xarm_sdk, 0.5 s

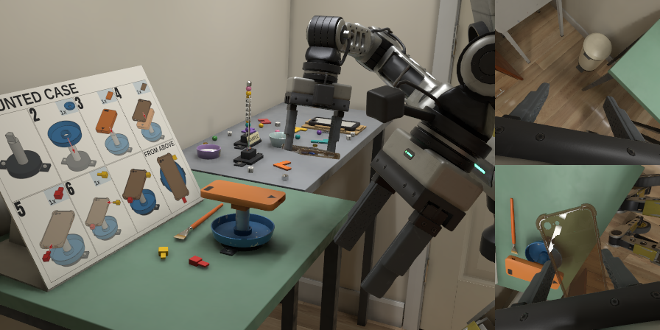R 342 -187 946, 13 24 -96, -98 -10 -16, 70. L 370 351 1000, 53 5 -85, 9 -100 0, 82. Base. Camera 504 858 1265, -4 -95 -32, -100 4 2
right.set_servo_cartesian([341.8, -187.4, 946.3, -170.5, 13.0, -81.9])
right.set_gripper_position(543)
left.set_servo_cartesian([370.0, 350.7, 1000.1, 179.9, -32.2, 5.2])
left.set_gripper_position(637)
base.move(0.0, 0.0, 0.0)

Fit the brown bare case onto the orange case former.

right.set_servo_cartesian([422.6, -128.6, 941.9, -174.8, 3.7, -47.9])
right.set_gripper_position(466)
left.set_servo_cartesian([370.1, 350.7, 999.9, 179.9, -32.2, 5.2])
base.move(-0.1, 0.0, 0.0)
